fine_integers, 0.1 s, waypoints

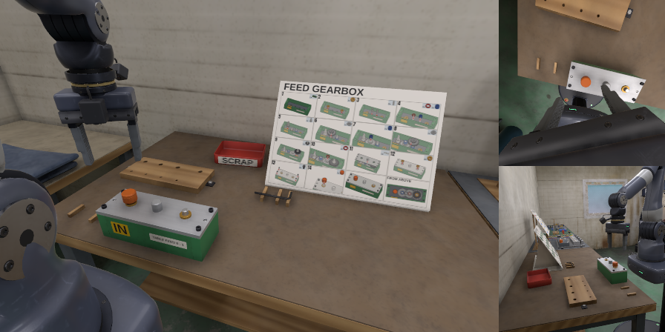R 317 85 179, 1 0 -100, 51 -86 0, 73. Base. Camera -19 -273 394, 85 24 -48, 28 -96 2
31714,8524,17862,30296,8221,121,7340,0,0,0

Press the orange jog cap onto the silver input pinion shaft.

31530,9261,20566,30304,8130,120,7990,-29,12,2
